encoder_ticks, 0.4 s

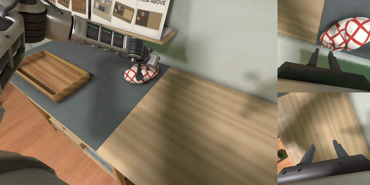R joints 107 67 -98 119 -81 73 -18, 419 -218 1012, 22 26 -94, 93 -36 12, 60. L joints 99 36 -124 85 -130 34 -105, 641 199 897, 70 -9 -71, 10 99 -4, 32. Torso joints 397. Base. Head 24 46. Camera 114 33 1271, 63 28 -72, 41 -91 0
3263,2805,935,3401,1124,2884,1846,60,3170,2458,635,3018,574,2431,859,32,397,0,0,2048,2320,2571

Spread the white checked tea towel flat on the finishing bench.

3263,2805,935,3401,1124,2884,1846,60,3152,2423,635,2955,606,2407,832,27,397,0,0,2048,2319,2572
